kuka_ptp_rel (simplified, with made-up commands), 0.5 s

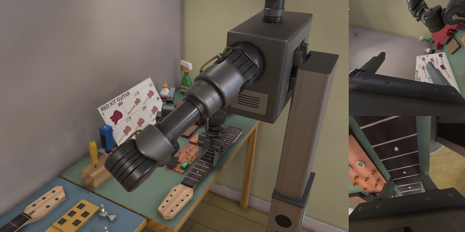R joints 47 17 -106 106 -52 -45 74, 268 -32 27, 1 26 -96, -100 2 0, 63. L joints 40 64 -99 135 27 10 -54, 357 121 364, 40 -91 8, 6 -6 -100, 110. Torso joints 936. Base. Camera -230 1084 951, 45 -75 -49, -86 -51 -1

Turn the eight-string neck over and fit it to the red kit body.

R: PTP_REL {A1 8.42, A2 -0.57, A3 4.80, A4 9.17, A5 -13.39, A6 9.93, A7 19.40}
R: GRIP(53.4)
L: PTP_REL {A1 0.02, A2 -0.04, A3 0.01, A4 -0.05, A5 -0.01, A6 -0.02, A7 0.04}
